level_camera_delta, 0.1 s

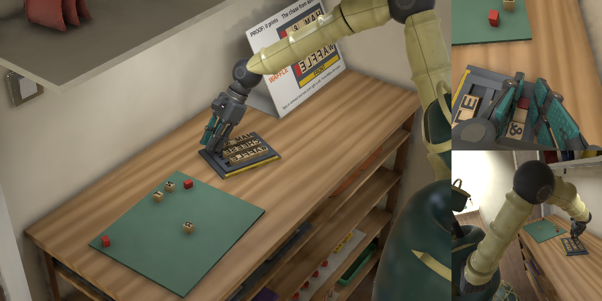R -36 1098 1509, -44 86 -25, -51 0 86, 20. Base. Camera 1150, 0 60 80, 100 0 0

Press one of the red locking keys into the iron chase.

R500498499499500500492 B500500500
